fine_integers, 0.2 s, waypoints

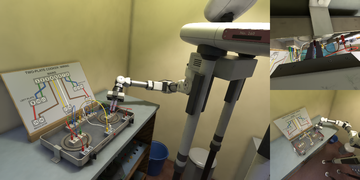R 559 327 69, -61 53 -59, -65 -76 -1, 7. Base. Camera -227 710 539, 77 -53 -35, -54 -84 9
55887,32717,6876,-23923,8816,12044,725,0,0,0

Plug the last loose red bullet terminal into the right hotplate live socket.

55888,32714,6875,-23917,8815,12023,1725,-4,8,0
